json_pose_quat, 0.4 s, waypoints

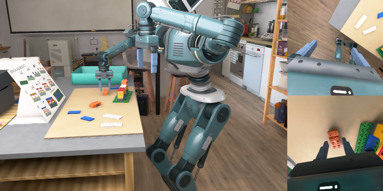R 375 -421 45, 0 1 -100, -95 31 0, 44. L 401 273 302, 1 -1 -100, 0 -100 1, 110. Base. Camera 826 1175 487, -40 -87 -29, -91 42 -2
{"right": {"position": [0.375, -0.421, 0.045], "rotation": [0.001, -0.586, 0.810, 0.002], "gripper": 0.044}, "left": {"position": [0.401, 0.273, 0.302], "rotation": [0.004, 1.000, 0.000, 0.003], "gripper": 0.110}, "base": [0.000, 0.000, 0.000]}

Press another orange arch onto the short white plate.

{"right": {"position": [0.375, -0.422, 0.029], "rotation": [0.002, -0.583, 0.812, 0.002]}, "left": {"position": [0.402, 0.273, 0.302]}}
